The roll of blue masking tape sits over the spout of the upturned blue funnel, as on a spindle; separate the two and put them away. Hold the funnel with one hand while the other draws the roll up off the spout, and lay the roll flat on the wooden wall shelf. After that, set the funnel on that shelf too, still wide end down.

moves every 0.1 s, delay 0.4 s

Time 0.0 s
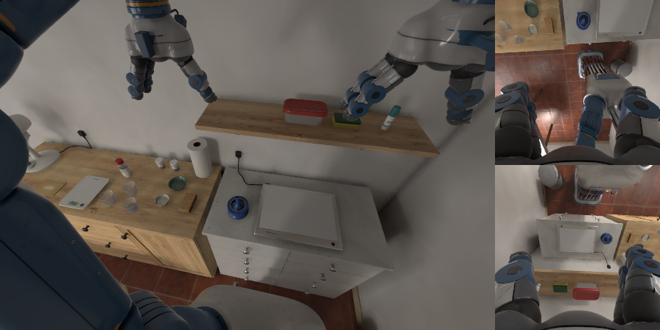C546 R557536314500600501402500518115t500428616i515570617m485570617e569522249 L465543341500600500598500482114t500572616i515429617m485429617e443523276

hold
R500503499 L500503500
R500509499e500509500 L500509500e500509500
R500517500e500518501 L500517499e500518500
R500523500e500522500 L500523499e499521499
R500524500e501520498 L499524500e499520498
R500521500e500520499 L499521500e499520499
R500517499e499520501 L500517499e501520501
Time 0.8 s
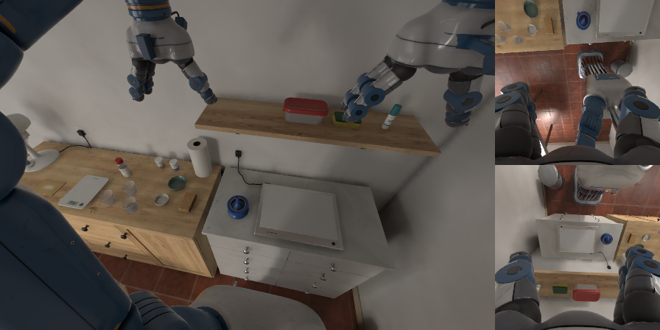C546 R557536314500600501402500518115t500428616i515570617m485570617e569520248 L465543341500600500598500482114t500572616i515429617m485429617e443522276

R499510499e498517504 L500510500e502517503
R500503500
L500500500
hold
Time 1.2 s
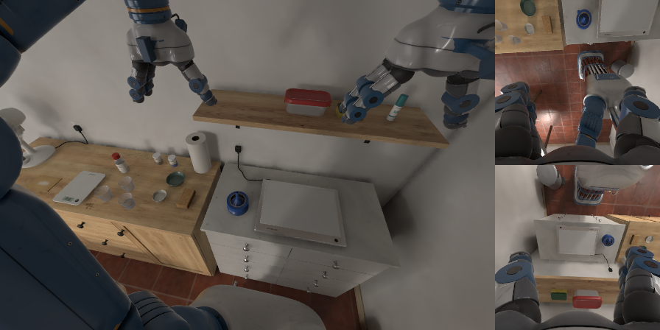C546 R557537314500600501402500518115t500428616i515570617m485570617e570521248 L465544341500600500598500482114t500572616i515429617m485429617e443522275

hold
hold
R497508504499503500500 L500509502502502500500
R493517509497505500500 L500519505504505499500
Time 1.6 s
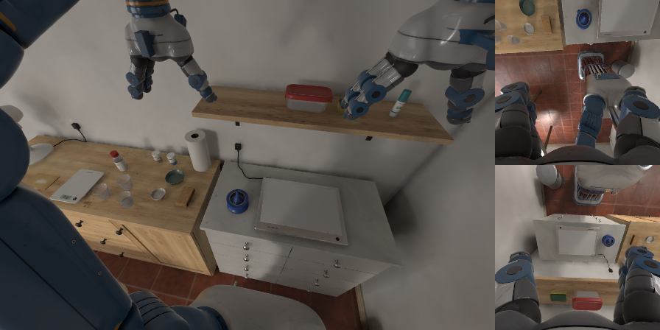C546 R557536314500600501402500518115t500428616i515570617m485570617e569522249 L465543341500600500598500482114t500572616i515429617m485429617e443523276

R489527513496508501500 L500530508507507498500
R486535517495511502500 L500539510509509498500
R483541519494513502500 L500545512510511497500
R483544521494514502500 L500549513511513496500
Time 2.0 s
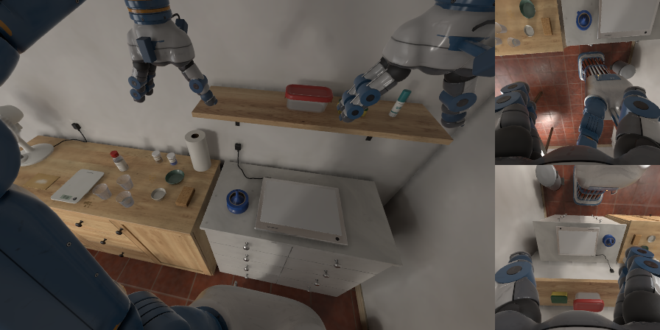C546 R556538315500600499402500521115t500428616i515570617m485570617e569522249 L465546342500600502598500480114t500572616i515429617m485429617e442523275

R483545523494515503500 L501550513511513496500
R483545522494515503500 L500550513511512495500
R483545522495514503500 L500550513511512494500
R482545521495514504500 L500550513510513494500
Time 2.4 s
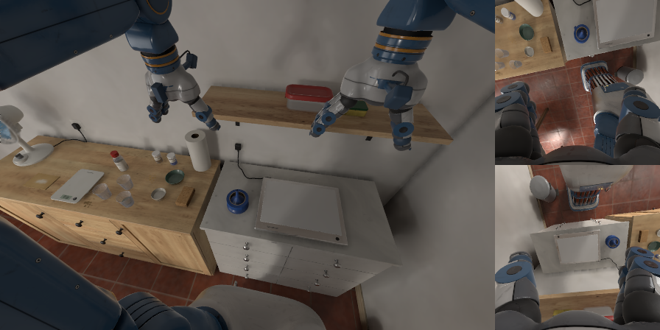C546 R550555323497600491407500538115t500428616i515570617m485570617e568523255 L465564347505599515594500465114t500572616i515429617m485429617e438523268

R482545521495514505500 L501550513510513494500
R483544522496514505500 L501551514510512494500
R483544522496514505500 L501551514510512493500
R483545522496514505500 L500550513510512493500
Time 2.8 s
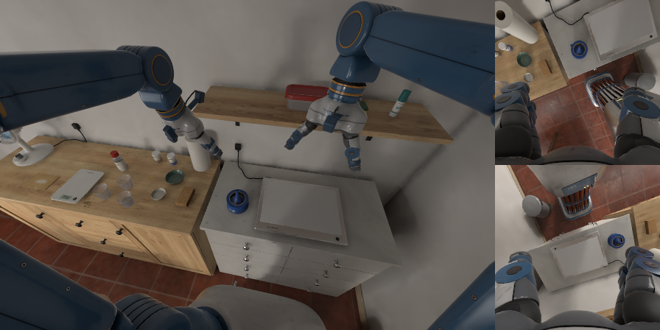C546 R542575333489598483418501557115t500428616i515570617m485570617e565525265 L465587353517594528585501448114t500572616i515429617m485429617e435523264

R483543521496514505500 L499549513509512493500
R484541520497514505500 L499548513509511493500
R484542520497514505500 L499548513509511493500
R483544521497514506500 L499550513508512492500
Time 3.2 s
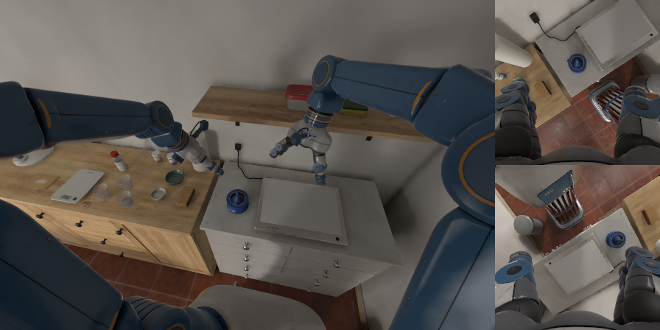C546 R534595342478595479433501574115t500428616i515570617m485570617e562531278 L465609359532587537574501433114t500572616i515429617m485429617e435524271

R482545522498514506500 L499551514508512491500
R482545522498514506500 L500551515508512490500
R482544521499514507500 L500550515508512490500
R483544521499514507500 L500550514508512490500
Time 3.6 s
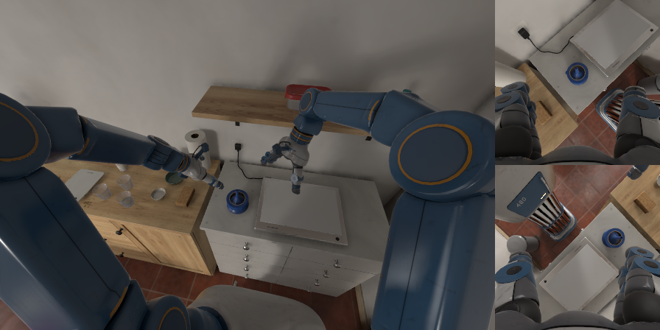C546 R526615352466592479450502587115t500428616i515570617m485570617e560539290 L465631364547578540561504421114t500572616i515429617m485429617e431532287

R483544521499514507500 L501550514507512489500
R482544522500515507500 L500550515506512489500
R483545522500515507500 L500551515506511490500
R483545522500514507500 L500551514506511490500
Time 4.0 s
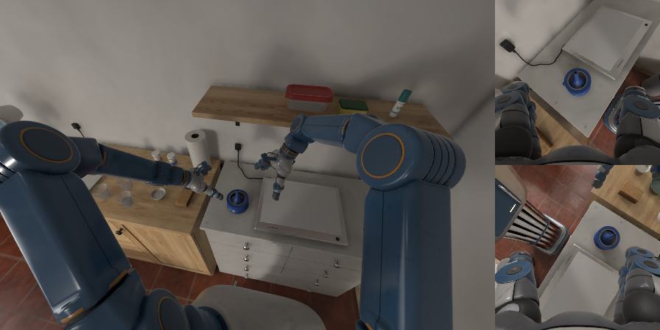C546 R519635361453587485470501595115t500428616i515570617m485570617e559551301 L465654371565566538546506411114t500572616i515429617m485429617e416554303

R483544521501514507500 L500548512505511490500
R482544521502515507500 L500544511504510490500
R483542520502514507500 L501535509503508492500
R484538519502513506500 L501525506502505495500
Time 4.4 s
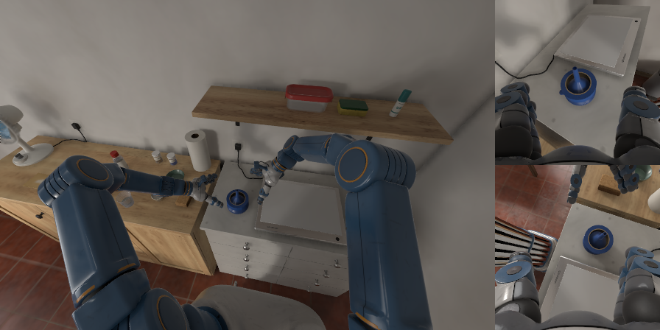C546 R511656371442582494492502600115t500428616i515570617m485570617e558566311 L465677377580551530530508405114t500572616i515429617m485429617e410583314

R488530515502510505500 L500513503501502498500
R491521511502507504500 L500504501
R495510506502504502500 L500500500500500500500
hold
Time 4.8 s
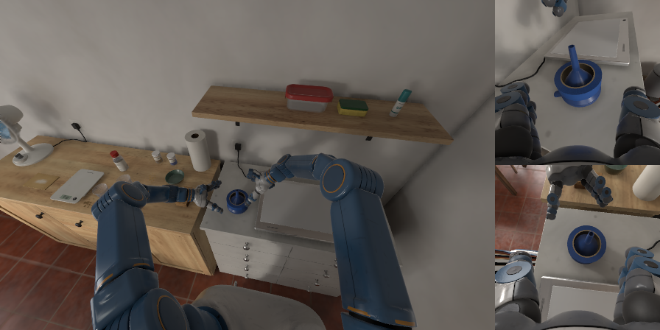C546 R503676380435575508514501599115t500428616i515570617m485570617e558585317 L465695382590538520517510402114t500572616i515429617m485429617e415613320

R500500500
hold
hold
hold
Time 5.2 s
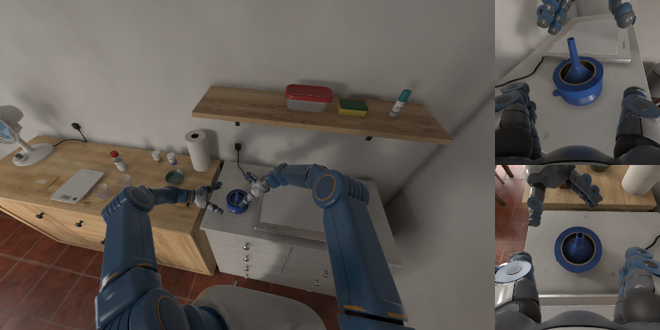C546 R500684384432572516523500597115t500428616i515570617m485570617e556596319 L465697383591537519516510402114t500572616i515429617m485429617e418619321

hold
R500499499
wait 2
R497504500 L503505501
R494511501 L507512502
R490518503 L512519503
R488522504 L516523504
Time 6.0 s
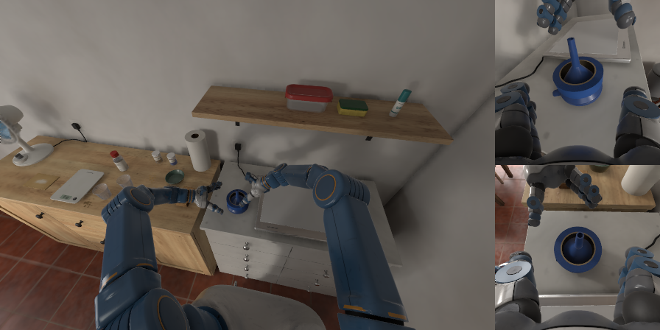C546 R500684384432572516523500597115t500428616i515570617m485570617e556596319 L465697383591537519516510402114t500572616i515429617m485429617e418619321

R488523503 L518522504
R490521502 L517518503
R493518501 L517513503
R495515501 L517509503
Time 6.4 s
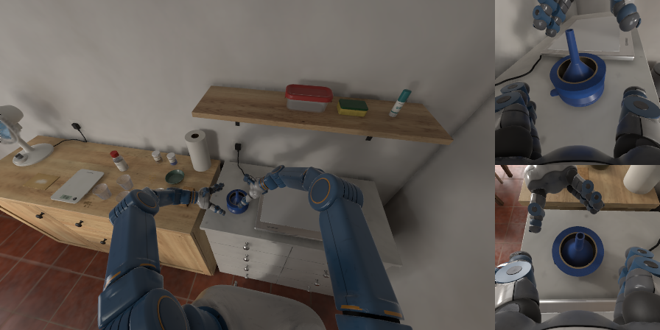C546 R497688385432572516523500597115t500428616i515570617m485570617e554601319 L468702384591537519516510402114t500572616i515429617m485429617e422625321

R496514501 L515505502
R497513500 L513502501
R498510500 L510500501
R499507500t500501500i500497500m500497500 L506499500
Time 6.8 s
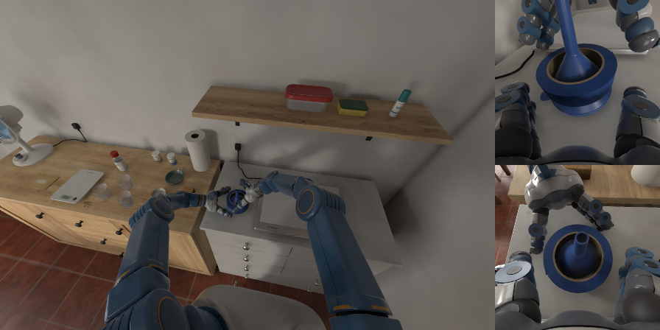C546 R493698386432572516522500597115t500428616i515570617m485570617e548612319 L476710385591537518516510402114t500572616i515429617m485429617e430634322

R499503499t500508500i500492500m500492500 L503500500
R499501498t500512500i500488500m500488500 L501500500
Rt500511500i500494500m500489500
Rt500499500i500499500m500498500
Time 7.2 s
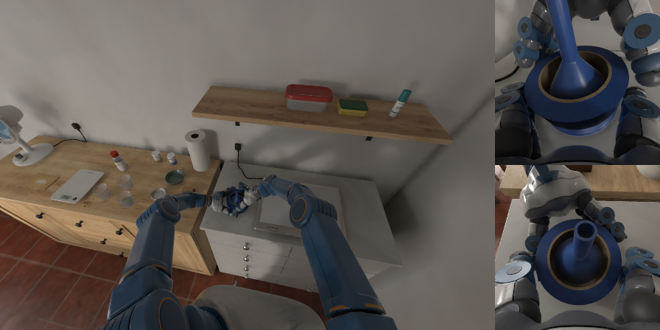C546 R492704386432572516523500597115t500428616i515570617m485570617e545620317 L482712386591537519516510402114t500572616i515429617m485429617e433636322

Rt500501502i500497502m500501501
Rt500504503i500494503m500498502 Li500506500m500506500
Rt500507502 Li500511500m500511500
Rt500506502m500496501 Li500511500m500511500
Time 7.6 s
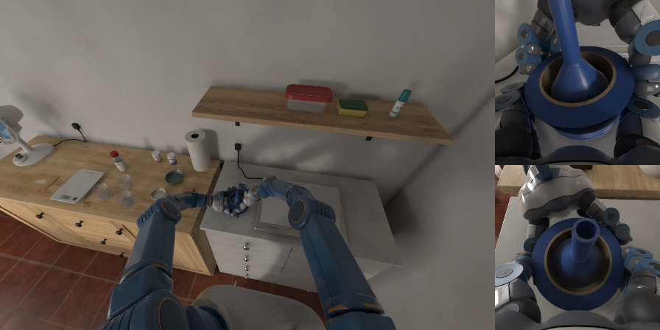C546 R491705386432572516523500597106t500435615i515565617m485562617e545620317 L483712386591537519516510402114t500572616i515429617m485429617e434636322

Ri500493502 Li500510499m500510499
Li500497500m500511500
Lt500498501i500500501m500499500
Lt500496502i500503501m500498500
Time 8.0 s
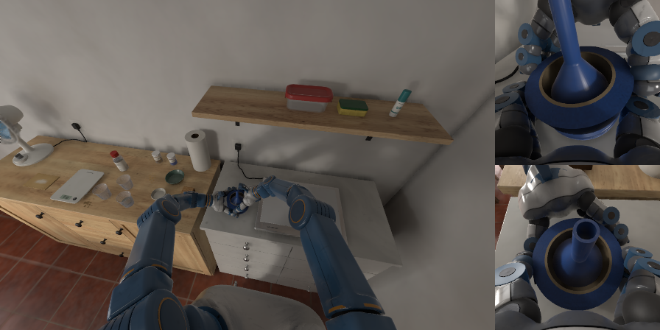C546 R491705386432572516523500597107t500435617i515565618m485563618e545620317 L482712386591537519516510402114t500572616i515435618m485435618e434636322

Lt500495503i500505501m500499501
Lt500495502i500506500
Li500506501m500502501
Lt500496501i500507501
